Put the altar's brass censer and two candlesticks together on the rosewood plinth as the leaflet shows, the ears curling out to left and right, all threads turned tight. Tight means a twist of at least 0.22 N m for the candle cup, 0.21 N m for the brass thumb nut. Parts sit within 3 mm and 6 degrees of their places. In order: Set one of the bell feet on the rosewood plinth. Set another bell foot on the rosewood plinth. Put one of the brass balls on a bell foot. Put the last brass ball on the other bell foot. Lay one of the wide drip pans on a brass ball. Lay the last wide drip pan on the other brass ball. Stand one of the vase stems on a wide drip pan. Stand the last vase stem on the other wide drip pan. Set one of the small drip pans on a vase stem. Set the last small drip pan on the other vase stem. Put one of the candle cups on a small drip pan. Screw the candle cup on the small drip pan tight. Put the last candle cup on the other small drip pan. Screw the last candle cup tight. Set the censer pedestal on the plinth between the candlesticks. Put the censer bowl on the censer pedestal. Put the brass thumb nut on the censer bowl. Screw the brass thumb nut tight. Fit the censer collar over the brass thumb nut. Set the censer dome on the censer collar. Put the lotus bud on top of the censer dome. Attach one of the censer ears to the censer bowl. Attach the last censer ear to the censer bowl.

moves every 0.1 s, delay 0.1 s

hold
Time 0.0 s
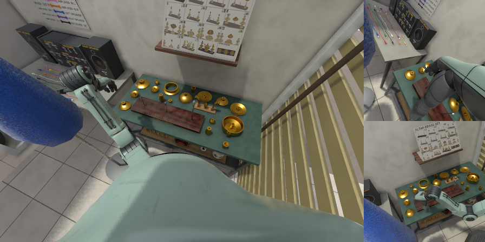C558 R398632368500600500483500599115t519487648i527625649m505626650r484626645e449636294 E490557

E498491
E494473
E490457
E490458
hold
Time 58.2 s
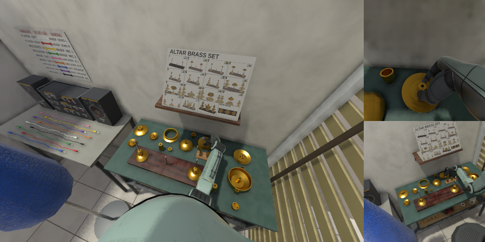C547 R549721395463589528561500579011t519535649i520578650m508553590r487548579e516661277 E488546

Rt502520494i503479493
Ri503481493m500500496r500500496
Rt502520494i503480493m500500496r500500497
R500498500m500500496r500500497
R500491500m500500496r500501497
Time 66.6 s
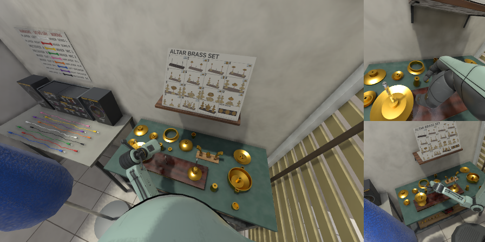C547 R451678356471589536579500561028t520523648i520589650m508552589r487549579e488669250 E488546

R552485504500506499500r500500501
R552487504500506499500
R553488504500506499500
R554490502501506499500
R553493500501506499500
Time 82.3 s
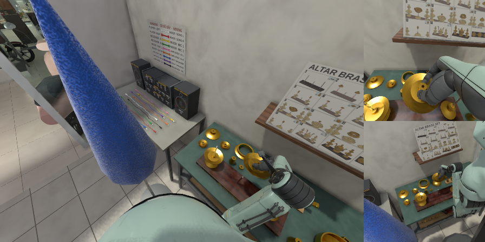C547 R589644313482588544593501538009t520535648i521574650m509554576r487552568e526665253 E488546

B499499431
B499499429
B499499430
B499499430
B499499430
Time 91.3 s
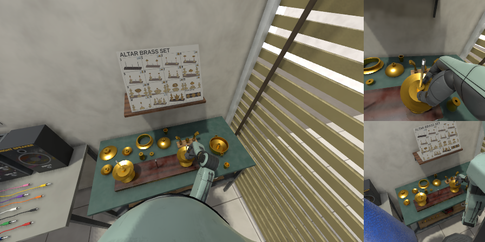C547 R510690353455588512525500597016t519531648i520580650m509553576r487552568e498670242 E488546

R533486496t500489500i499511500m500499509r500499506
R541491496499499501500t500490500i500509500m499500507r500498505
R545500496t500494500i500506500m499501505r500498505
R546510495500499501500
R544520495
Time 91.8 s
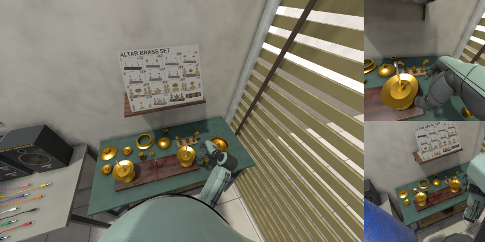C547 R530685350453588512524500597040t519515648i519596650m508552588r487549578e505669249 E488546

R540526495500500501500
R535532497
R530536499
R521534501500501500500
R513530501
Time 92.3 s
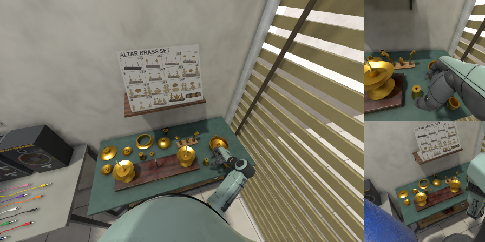C547 R550700348451586512523500597041t519515648i519597650m508553589r487548579e513667254 E488546

R505521501
R499511501500501499500
R498504501
hold
hold
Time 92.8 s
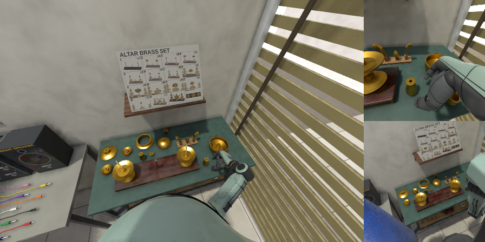C547 R553710349451586512524500597041t519515648i519597650m508553590r487548579e514667254 E488546

hold
hold
R492506502t500505500i500496500
R485513504500500499500t500507500i500495500
R483515505i500495500
R484514505t500504500i500495500
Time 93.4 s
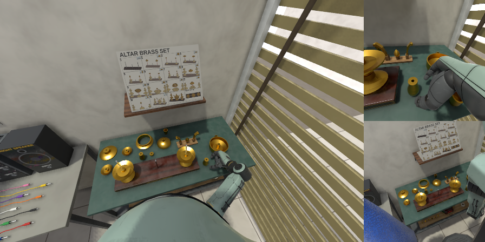C547 R550713350452587512525500597035t519519648i519594650m508553589r487548579e512668253 E488546

R487511504t500503500i500495500
R490509502t500503500i500495500
R493506501t500503500i500495500
R495504501t500503500i500495500
Rt500504500i500495500
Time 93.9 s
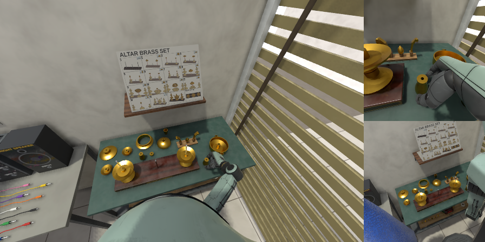C547 R544719352452587512525500597027t519524648i520588650m508552589r487548579e509668252 E488546

Ri500495500
Rt500499500i500495500
Rt500503499i500496499
Rt501511498i501489497m500500497r500500497
Rt502520496i503483495m500500496r500500496
Rt502521496i503481495
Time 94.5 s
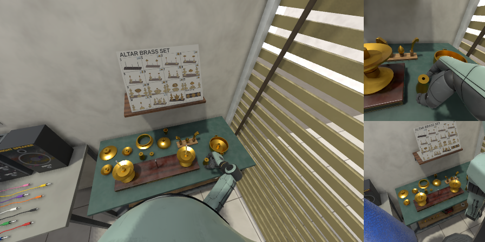C547 R543719352452587512525500597022t519526648i520583650m508552589r487548579e509668252 E488546

Rt502521495m500500496r500500497
R500498500m500500496r500500497
R499491500r500500497
R498481501m500500496r500501497
R495468502500501500500i503480495r500501497
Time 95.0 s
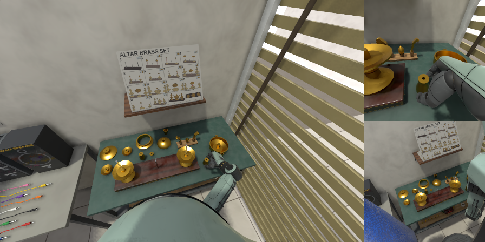C547 R543718352452587512525500597020t519528648i520582650m508553582r487548573e509668251 E488546

R490457502500501500500m500500496r500501497
R487451502500501500500
R486448502m500501497r500501498
R487448502
R487448502500500501500
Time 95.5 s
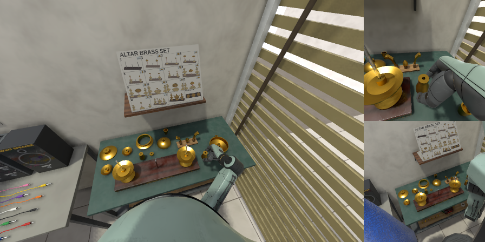C547 R538695353453587513527500596020t519528648i520583650m508553577r487550569e508669251 E488546

R486447501r499501499
R484448500
R481450500
R477451500
R469458500
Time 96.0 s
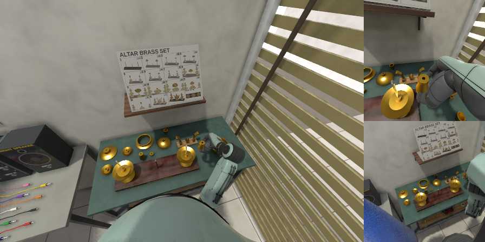C547 R529667353453587514527500596021t519528648i520583650m508554576r486551568e511667257 E488546

R462467501500498501500
R460483502
R465497502500498500500
R477506501
R490508501
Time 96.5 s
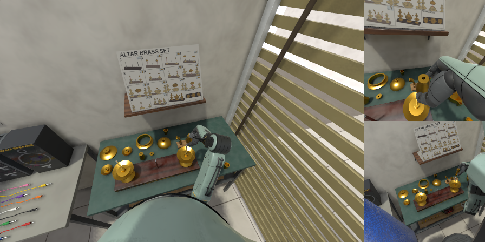C547 R510653354453587513525500597021t519528648i520583650m508554576r486551568e508667261 E488546

hold
R500501500t503519496
hold
hold
hold
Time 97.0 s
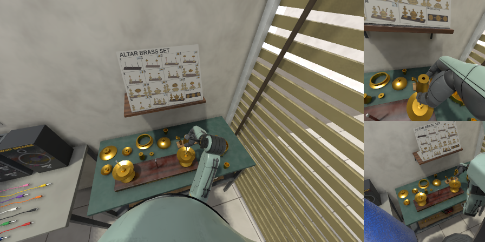C547 R508656354452587512525500597021t519528648i520582650m508554576r486551568e506667259 E488546

hold
hold
R501501499
R500503499
R500504499
R500504499
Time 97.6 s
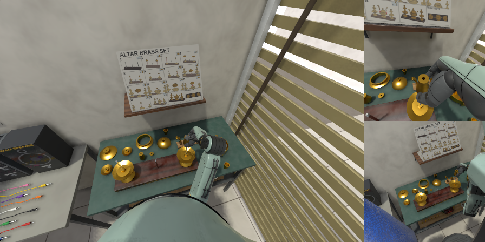C547 R508656354452587513525500597021t519528648i520582650m508554576r486551568e506667259 E488546

R500504499
R500504499
R500504500
R500504500
R500503499
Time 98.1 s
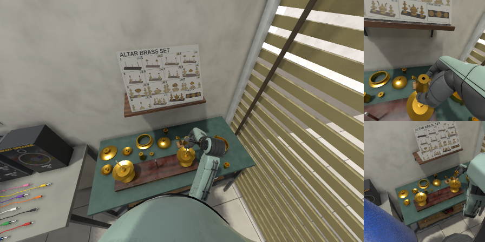C547 R508659354452587513525500597021t519528648i521582650m508554576r486551568e505668257 E488546

Rt504520496
hold
hold
hold
R500508499
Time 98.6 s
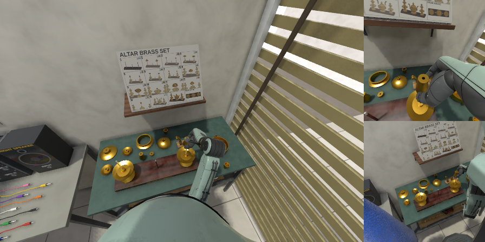C547 R508660353452587513525500597021t520528649i520583650m508554576r486551568e505668256 E488546

R500519499
R500531500
R500541499
R500541499
R500535499
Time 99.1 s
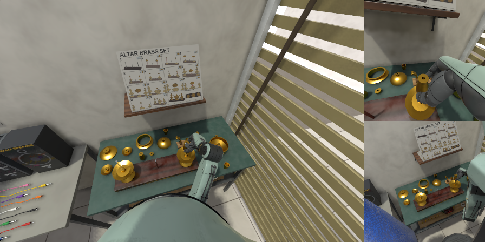C547 R508673353452587512525500597021t521528649i520583650m508554576r486551568e501669249 E488546

R500524499
R500514499
R500506499
Rt501519495
hold
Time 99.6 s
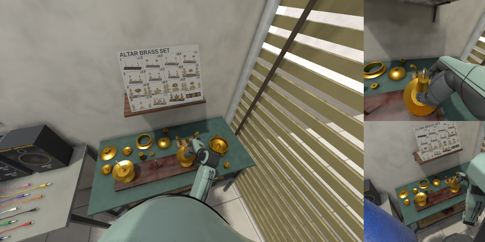C547 R508685353452587512525500597021t521529649i520583650m508554576r486551568e499670243 E488546

hold
R499501499t501509498i501490498
Rt501500500i500499500
R500501499t500499500i500501500
hold
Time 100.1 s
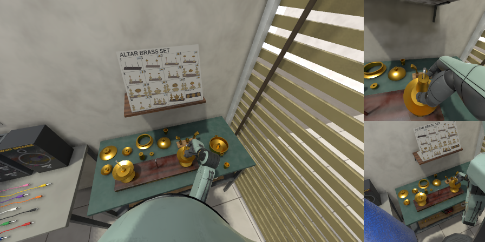C547 R508685353452587513525499597021t520528649i520584650m508554576r486551568e499670243 E488546

Rt500499500i500500499
R501500500t500499500
R507496498t500495500i500504500m500500501r500500501
R515492496t500492500i500508500m500499506r500498505
R522487495t499490500i499511500m500500507r500499506
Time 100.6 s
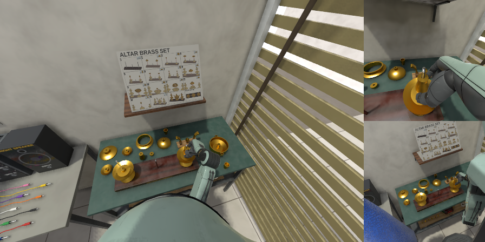C547 R509685353452587512525500597025t520526649i520587650m508554576r486551568e499670243 E488546

R524484494500498501500t499492500m500500507r501499506
R516476497500494500500m500500507r501499506
R503469501499490500500i500501500m500499506r500499505
R483468507499487500500r500499504
R466472511500486500500m500500502
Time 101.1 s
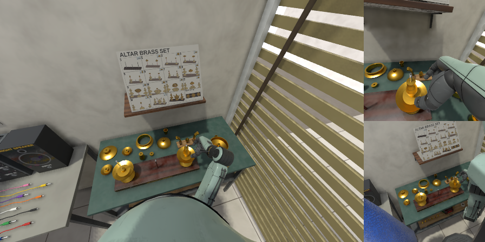C547 R517673351451587509517500599041t519515649i519597650m508553588r487549577e505669252 E488546

R454482514500487500500
R450492514499489500500
R449501514500490501500
R450508514500491501500
R452515513500492501500
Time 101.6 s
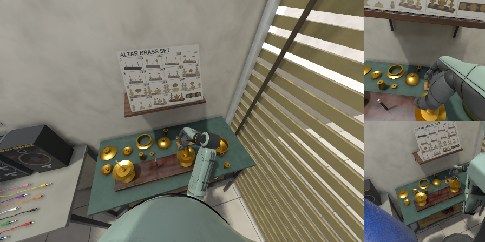C547 R494665357451587497494500600041t519515649i519597650m508553589r487548579e505667263 E488546

R453521512501493501500
R455526511501494501500
R456529510500494501500
R458531509500494501500
R460534508501495500500
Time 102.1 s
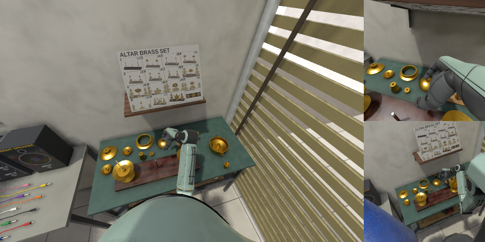C547 R468677364451587489480501598041t519515649i519597650m508553589r487548579e499667264 E488546

R462536506501495500500
R463538505501494501500
R464539505501493501500
R466539504501493500500
R471535502501494500500
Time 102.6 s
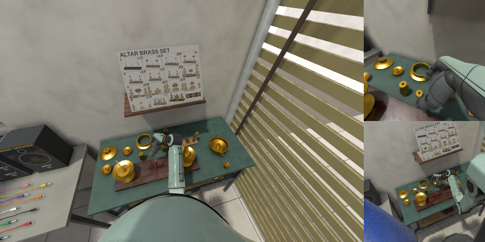C547 R447697367453586483467501594041t519515649i519597650m508553589r487548579e495666266 E488546

R476529501501494500500
R484520500501495500500
R492511499500497501500
R497505499500499501500
hold
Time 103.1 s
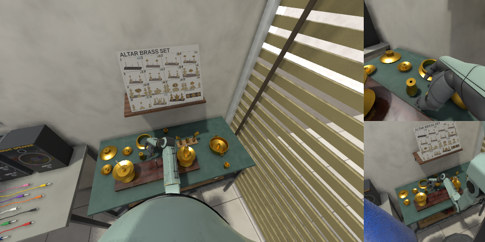C547 R436710367455586478457501590041t519515649i519597650m508553589r487548579e492665270 E488546

hold
hold
hold
R494506498t500504500i500496500
R488512496501500499500t500505500i500495500
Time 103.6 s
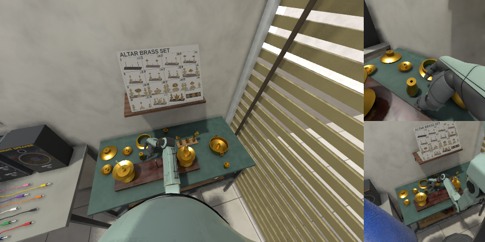C547 R436711367454586478457500590041t519515649i519597650m508553589r487548579e492665269 E488546

R486514494t500505500i500495500
R486513494t500504500i500495500
R489511495t500504500i500495500
R491509496t500504500i500495500
R494506497t500504500i500495500
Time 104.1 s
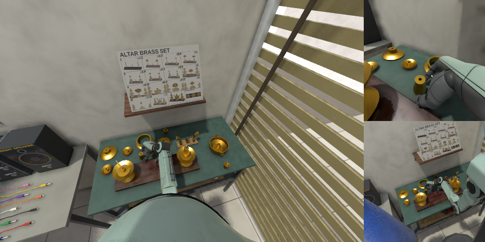C547 R429718364455587479457500590030t519522649i520589650m508553589r487548579e490665268 E488546

R496504497t500504500i500495500
Rt500504500i500495500
Rt500504500i500495500
Rt500502500i500497500
Rt501510498i501490498m500500498r500500498
Rt502517496i503482496m500500496r500500496
Rt502520495i503480494
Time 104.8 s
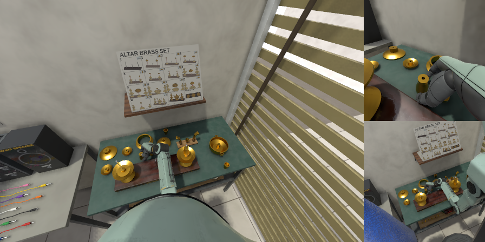C547 R427719364455587479457500590023t519527649i520585650m508552589r487548579e490666267 E488546

Rt502521495i503479494m500500496r500500496
Rm500500496r500500497
R500498500m500500496r500500497
R499491500m500500496r500501497
R499481499
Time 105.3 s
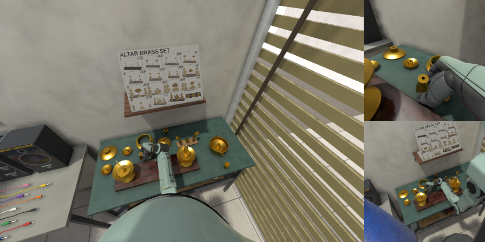C547 R427719363455587479457500590020t519528649i520583650m508553582r487549573e490666267 E488546

R497468496m500500496r500501497
R494457492500499500500
R491450489m500501497r500501497
R491448488
R491447488499499500500
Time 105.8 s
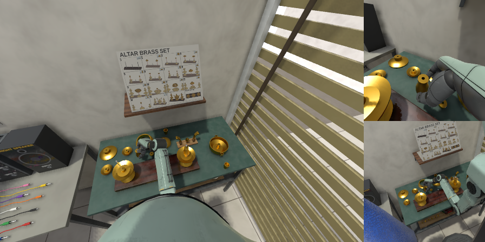C547 R425701360455587479457499590021t519528649i520583650m508553577r487550569e490666265 E488546

R491447487r500501499
R491447485
R491448483
R491450480
R490452475
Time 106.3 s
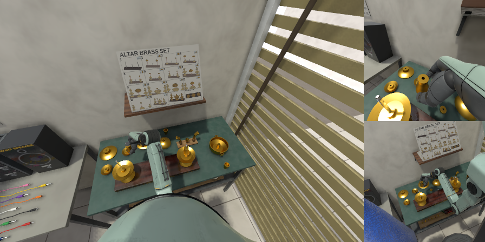C547 R420672352456587479456500590021t519528649i520583650m508554576r487551567e487665267 E488546

R488458468
R486467463
R487483462
R488497465500500500500
R492504477
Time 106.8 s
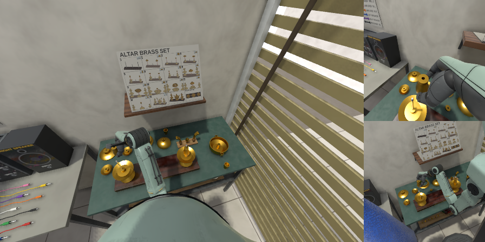C547 R413653335456587479457500590021t519528649i520583650m508554576r487551567e483665266 E488546

R497506489499500501500
R499504497
hold
hold
hold
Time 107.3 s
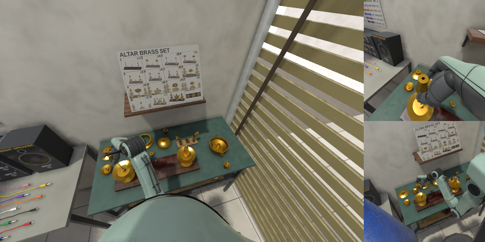C547 R411655328455587479457500590021t519528649i520583650m508554576r487551567e484667260 E488546

hold
R501501500
R501503501
R500504500
R500504500
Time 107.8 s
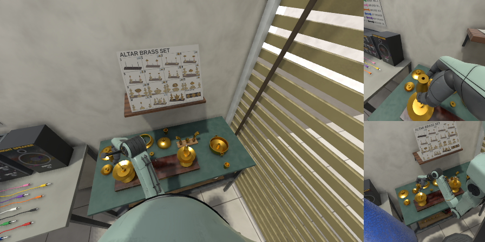C547 R411656328455587479457500590021t519528649i520583650m508554576r487551567e485667260 E488546

R500504500
R500504500
R501504500
R501505500
R500504500
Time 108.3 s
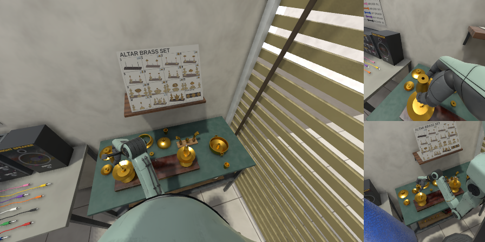C547 R411659328455587479457500590021t519528649i520583650m508554576r487551567e486667258 E488546

hold
hold
hold
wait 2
R501508500
R501519500
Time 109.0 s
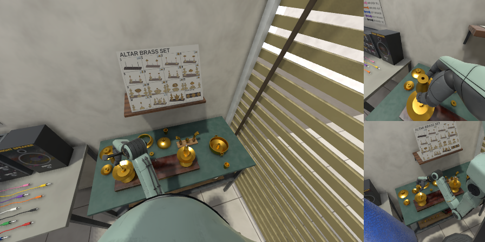C547 R411660328455587479457500590021t519528649i520583650m508554576r487551567e486668257 E488546

R501531500
R501539500
R500540499
R500535499
R501524499
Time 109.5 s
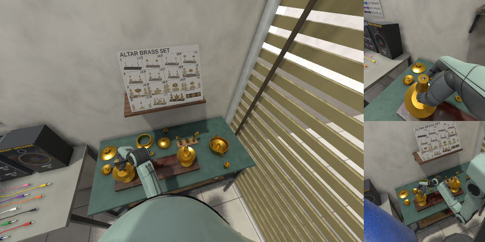C547 R411679328455587478457500590021t519528649i520583650m508554576r487551567e491669249 E488546

R501513499
R500505499
R500501500
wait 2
R500501500t501511498i501490498
Rt500501500i500500501
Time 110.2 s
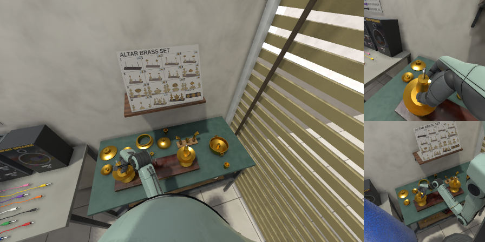C547 R411685328455587479457500590021t519528649i520583650m508554576r487551567e493670246 E488546

Rt500499500i500501500
hold
Rt500499500i500500499
R501500500t500499500i500501500
R506496503t500495500i500505500m500500501r500500501
R513492506t500494500i500507500m500499506r500498506
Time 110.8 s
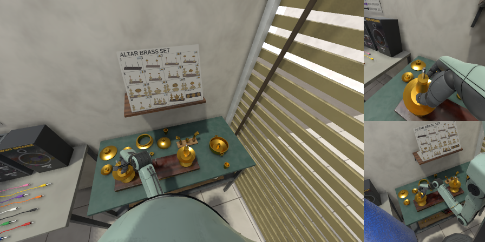C547 R412685329455587479457500590025t519526649i520586650m508554576r487551567e493670246 E488546

R518490510500499500500m500500507r500497508
R520491515500498500500t500498500i500502500m500500507r500497508
R514497526500494499500m500500507r500499506
R505504536500490499500m500499506r500500504
R497511544500489500500r500500503
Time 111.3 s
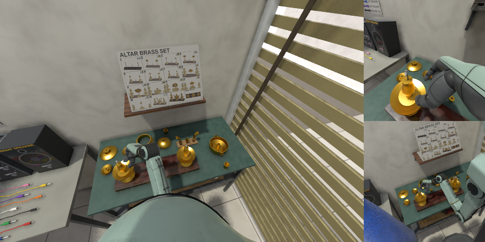C547 R420681338457587476451500587033t519520649i520592650m508553587r487548577e491669252 E488546

R491516548500490500500r500500502
R487518546500493500500
R485519543500495500500
R485521540
R484523539
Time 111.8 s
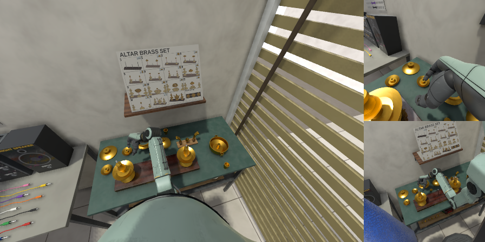C547 R414691363461586468438501578032t519520649i520592650m508552589r487548580e485661277 E488546

R484525536502502500500
R484526532502503500500
R485527528501504500500
R485528522
R486525514502503499500
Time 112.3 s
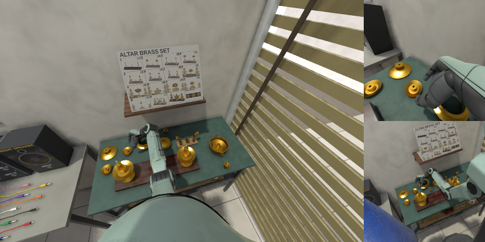C547 R406705381460586469440501580032t519520649i520592650m508552589r487548580e478651294 E488546

R489517505
R493510499
R497504498501501500500
hold
hold
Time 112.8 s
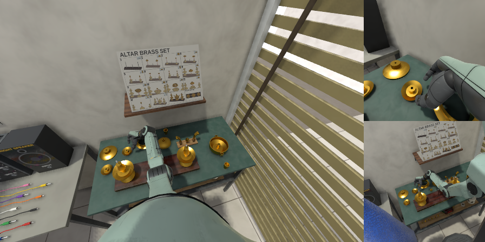C547 R402712383460587471441500581032t519520649i520592650m508552589r487548580e475647299 E488546

hold
hold
R494506497t500501500i500499500
R489512494t500505500i500496500
R487514493i500495500
